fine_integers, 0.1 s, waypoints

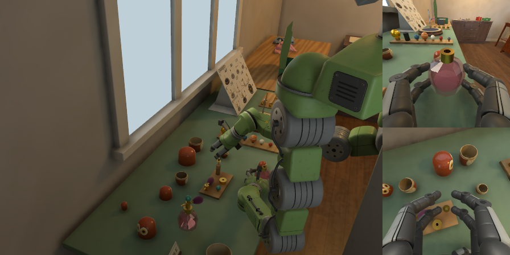R 587 1 948, 55 13 -83, 23 -97 0, 19, tips 18 -17 147, 18 18 146, -18 17 147, -18 -18 147. L 428 -125 856, 48 -83 -29, -86 -50 -1, 60, tips 19 38 146, 18 -38 147, -18 -38 146, -18 39 146. Base. Camera -319 790 1766, 70 -50 -51, -57 -82 2
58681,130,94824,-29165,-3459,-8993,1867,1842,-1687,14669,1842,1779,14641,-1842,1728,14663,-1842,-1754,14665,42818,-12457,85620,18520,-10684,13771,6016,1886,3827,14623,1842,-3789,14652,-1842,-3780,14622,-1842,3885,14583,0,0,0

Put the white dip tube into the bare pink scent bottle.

58946,299,92713,-29150,-3466,-9000,802,1842,-1060,14670,1842,1243,14643,-1842,1113,14664,-1842,-1139,14667,42717,-12411,85198,18530,-10685,13739,4518,1787,2073,14272,2042,-1139,14051,-1642,-1030,14021,-1642,1145,13981,-55,-36,0
